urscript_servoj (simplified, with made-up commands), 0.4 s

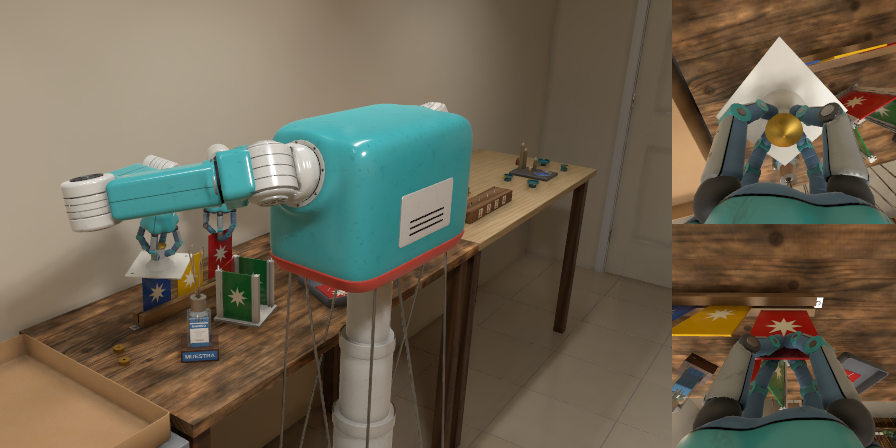R joints 69 14 -60 58 -114 88 5, 530 -49 157, 0 2 -100, -68 -74 -1, 2, tips 0 -8 122, 7 0 123, 0 8 123, -8 0 122. L joints 61 57 -66 114 -114 73 14, 462 204 208, 27 -13 -95, 54 -80 26, 23, tips 0 18 121, 18 0 121, 0 -19 121, -18 0 120. Torso joints 614. Base. Camera -800 1154 829, 58 -74 -33, -78 -62 3
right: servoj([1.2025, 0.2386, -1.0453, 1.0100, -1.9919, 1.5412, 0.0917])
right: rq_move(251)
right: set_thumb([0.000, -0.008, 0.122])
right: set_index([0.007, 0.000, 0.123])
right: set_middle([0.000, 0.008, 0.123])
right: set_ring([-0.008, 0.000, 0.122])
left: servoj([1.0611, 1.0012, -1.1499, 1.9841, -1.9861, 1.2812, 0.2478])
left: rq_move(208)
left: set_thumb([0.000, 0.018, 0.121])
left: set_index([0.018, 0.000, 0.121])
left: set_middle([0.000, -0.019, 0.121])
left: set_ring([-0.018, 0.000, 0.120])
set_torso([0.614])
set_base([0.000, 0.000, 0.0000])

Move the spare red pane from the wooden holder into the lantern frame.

right: servoj([1.2994, 0.3167, -0.9636, 1.1891, -1.9126, 1.7243, 0.1604])
right: rq_move(255)
right: set_thumb([0.000, 0.005, 0.113])
right: set_index([-0.015, 0.000, 0.107])
right: set_middle([0.000, -0.012, 0.108])
right: set_ring([0.012, 0.000, 0.109])
left: servoj([1.0616, 1.0023, -1.1493, 1.9862, -1.9857, 1.2821, 0.2489])
left: rq_move(237)
left: set_thumb([0.000, 0.009, 0.118])
left: set_index([0.001, -0.005, 0.112])
left: set_middle([-0.001, 0.002, 0.109])
left: set_ring([0.000, -0.005, 0.110])
